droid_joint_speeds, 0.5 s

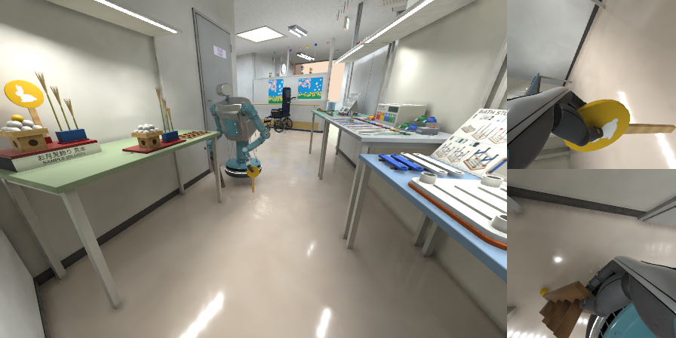R joints -8 13 -8 106 20 -65 122, 321 -183 323, 30 71 -64, -32 -56 -77, 6, tips 14 32 125, 20 52 125, 4 53 125. L joints -2 27 -24 101 -38 -73 68, 338 381 337, -22 43 -88, -87 -49 -2, 4, tips 16 -35 124, 22 -53 126, 5 -55 125. Torso joints 20. Base. Camera 1756 1371 1036, -77 -53 -37, -56 83 -1

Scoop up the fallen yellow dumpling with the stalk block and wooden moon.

[0.00, 0.00, 0.00, 0.00, 0.00, 0.00, 0.00, 1.00, 0.000, 0.000, 0.000, 0.000, 0.000, 0.000, 0.000, 0.000, 0.000, 0.00, 0.00, 0.00, 0.00, 0.00, 0.00, 0.00, 1.00, 0.000, 0.000, 0.000, 0.000, 0.000, 0.000, 0.000, 0.000, 0.000, 0.000, 0.026, 0.060, -0.338]
